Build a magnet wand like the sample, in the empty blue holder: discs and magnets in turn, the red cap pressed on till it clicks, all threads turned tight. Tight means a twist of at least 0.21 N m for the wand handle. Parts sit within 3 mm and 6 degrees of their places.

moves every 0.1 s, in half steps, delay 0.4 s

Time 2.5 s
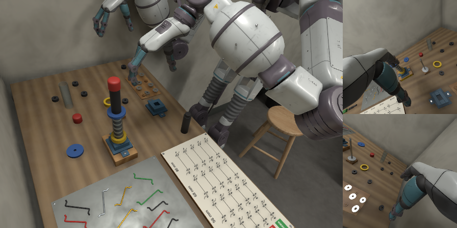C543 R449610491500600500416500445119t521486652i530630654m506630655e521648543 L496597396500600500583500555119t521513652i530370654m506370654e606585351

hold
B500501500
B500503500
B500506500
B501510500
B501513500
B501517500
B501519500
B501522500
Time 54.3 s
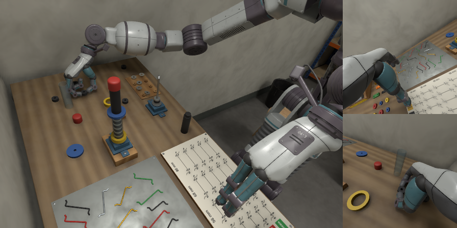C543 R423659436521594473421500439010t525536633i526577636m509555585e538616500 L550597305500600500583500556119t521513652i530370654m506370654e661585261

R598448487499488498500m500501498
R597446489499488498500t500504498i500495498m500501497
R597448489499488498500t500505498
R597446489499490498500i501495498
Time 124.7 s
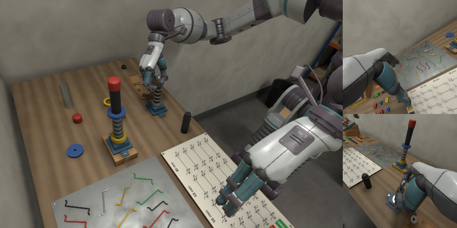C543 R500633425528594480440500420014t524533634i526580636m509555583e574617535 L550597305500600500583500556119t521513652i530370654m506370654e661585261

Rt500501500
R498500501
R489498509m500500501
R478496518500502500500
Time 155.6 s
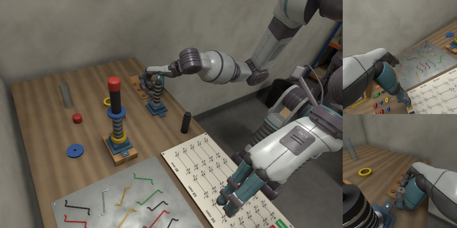C543 R488660449466590472431497573012t525535633i526579636m508554593e622649497 L550597305500600500583500556119t521513652i530370654m506370654e661585260

Rt499502499i500497498m500500498
Rt499505498i501495497m500500496
R500494500
R500484500500498500500i501494497m500500496
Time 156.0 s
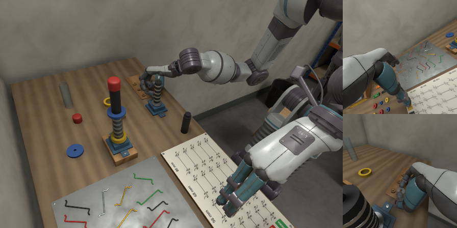C543 R488660449466590472431497573008t525536634i527575636m508554593e622649497 L550597305500600500583500556119t521513652i530370654m506370654e661585260

R501470496500490500500t500506498i501493497m500500496
R505462491500482500500t501507497m500500496
R506458485501474498500t501506498i501494498m500500496
R508458481501468498500t501507497m500500496
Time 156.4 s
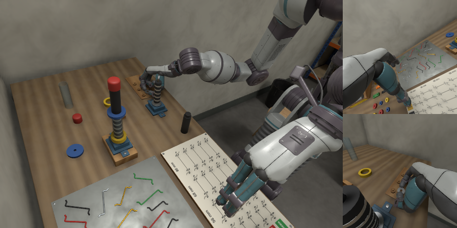C543 R488660449466590472431497573008t525536633i527575636m508554589e622649497 L550597305500600500583500556119t521513652i530370654m506370654e661585260

R509458482499464498500t501508497i501493497m500500496e474468567
R509460482498462499500t501509497i502491496e471464571
R508458481498462499500t501510496m500501498e468464566
R510460480499464498500t501511496i502489495e465464561
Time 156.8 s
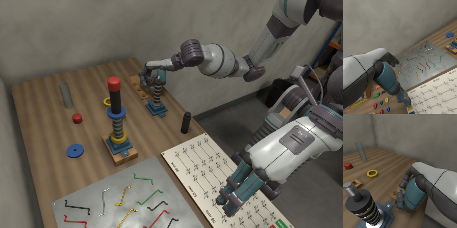C543 R489652447471590468421497562008t524536633i527575636m508554583e619647503 L550597305500600500583500556119t521513652i530370654m506370654e661585260

R508456479498464499500t501512495e462462558
R510458480499462498500t501513495
R510460480499462498500i502488494
R506454479498464499500m500500499
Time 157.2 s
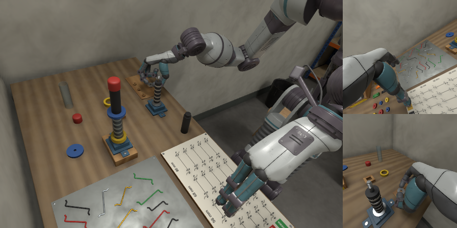C543 R491643442481590461408498539008t524536634i527574636m508555580e613640516 L550597305500600500583500556119t521513652i530370654m506370654e661585261

R508458479498464499500
R508458479499464498500
R508458479499464498500
R506458479499462498500
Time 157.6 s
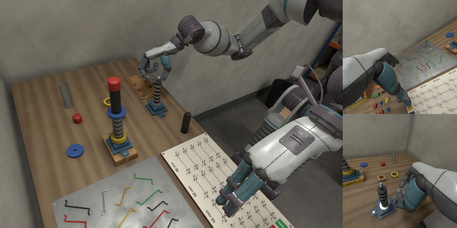C543 R494634438493590458401498513008t524537634i527574636m508555580e605632528 L550597305500600500583500556119t521513652i530370654m506370654e661585260

R506458479499462498500
R506458479499464498500
R505466483498470499500
R504474487498476499500
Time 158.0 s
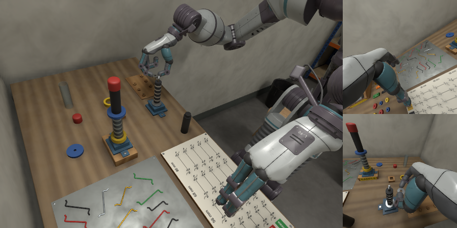C543 R496626433505590457401499487008t524537634i527574636m508555579e595623536 L550597305500600500583500556119t521513652i530370654m506370654e661585260

R504484493t502512495i502489495
R501492496t502508496i501493496
Rt502507497i501494497
R500500500500498500500t501507497
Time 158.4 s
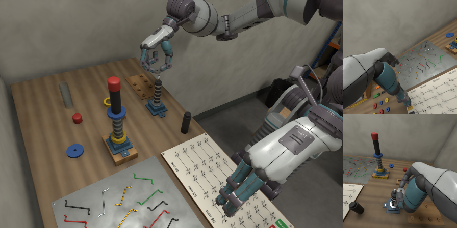C543 R498619430514590459406500466008t524537634i527574636m508555579e584614542 L550597305500600500583500556119t521513652i530370654m506370654e661585260

hold
hold
hold
R503502488503500503500
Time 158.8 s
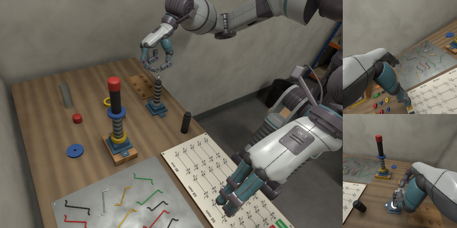C543 R498616429517590460408500461008t525536634i527575637m508555579e581613542 L550597305500600500583500556119t521513652i530370654m506370654e661585260

R509502478508500507500
R509504478508500507500
R505508485505500504500
R502512492503500503500
R501514498
